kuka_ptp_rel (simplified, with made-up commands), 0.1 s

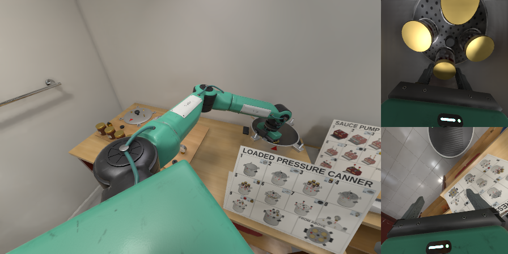R joints 106 44 -81 129 -68 98 -92, 397 -149 1146, 0 0 -100, 0 100 0, 110. L joints 85 34 -98 71 -85 87 28, 681 260 897, -17 2 -99, -14 -99 1, 56. Torso joints 650. Base. Head 57 41. Camera 102 71 1449, 40 63 -66, 84 -54 0

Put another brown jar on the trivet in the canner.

L: PTP_REL {A1 -0.31, A2 0.05, A3 0.01, A4 0.04, A5 -0.18, A6 -0.47, A7 -0.01}
L: GRIP(46.0)
